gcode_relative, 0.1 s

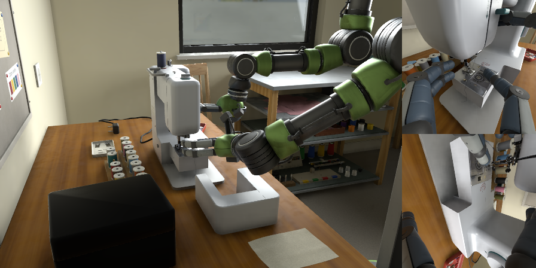R 553 -202 93, 72 10 -69, 68 10 73, 126, tips 0 -103 127, 12 113 117, -12 102 129. L 600 -97 107, 70 -68 -20, -71 -69 -11, 53, tips 0 35 146, 12 -34 147, -12 -34 147. Base. Camera 721 726 433, -16 -93 -34, -99 17 0

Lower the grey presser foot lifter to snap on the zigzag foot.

T1 G91 G1 X-0.7 Y0.0 Z-0.6 A0.1 B0.2 C-0.2 S126.1
T2 G91 G1 X0.0 Y0.0 Z0.0 A0.0 B0.0 C0.0 S52.6
